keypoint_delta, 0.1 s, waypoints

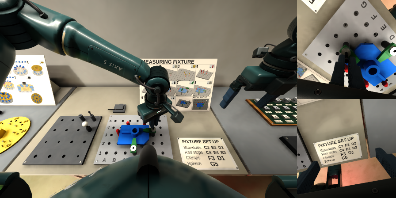R 306 235 221, 0 100 0, 100 0 0, 110. L 21 355 223, -1 100 1, -87 0 -50, 9. Base. Head 0 44. Camera 478, 0 69 72, 100 0 0

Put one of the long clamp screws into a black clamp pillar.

R500500501499499499499500499 L500522500512500498487499502 B500500500 E503500
